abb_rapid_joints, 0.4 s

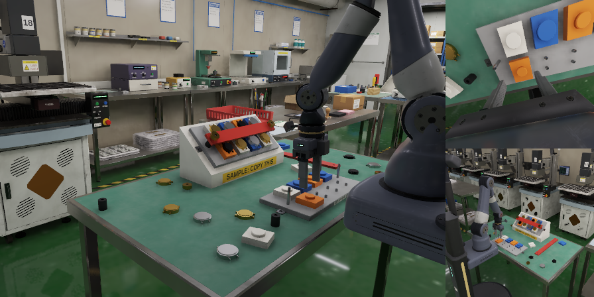R joints -17 27 126 2 31 12, 297 75 82, -7 -1 -100, 5 -100 0, 63. Torso joints 527. Base. Camera -129 871 404, 66 -70 -27, -72 -69 3
MoveAbsJ [-16.6,27.4,126.0,1.7,30.7,12.1], vmax, fine, tool0;
g_MoveTo 62.5;
Set_torso [526.7];
Set_base [0.0,0.0,0.0];

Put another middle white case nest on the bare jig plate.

MoveAbsJ [-33.5,19.1,119.1,1.4,44.3,23.9], vmax, fine, tool0;
g_MoveTo 66.3;
Set_base [0.1,-0.1,0.0];
